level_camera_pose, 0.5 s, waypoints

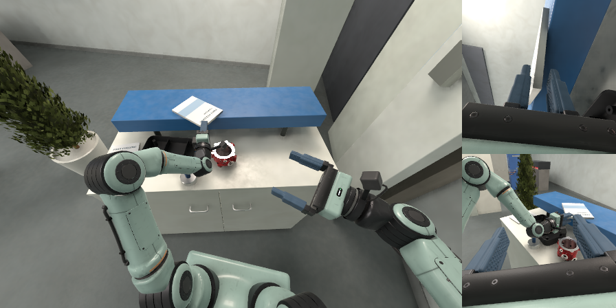R 132 344 201, -84 7 54, 52 -20 83, 94. L -121 535 563, -4 1 100, 0 100 -1, 26. Camera 1615, 0 80 60, 100 0 0
R533586300416507554552480583094 L470634391496501600500600499026

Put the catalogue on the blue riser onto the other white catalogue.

L470634391493502600500600498036
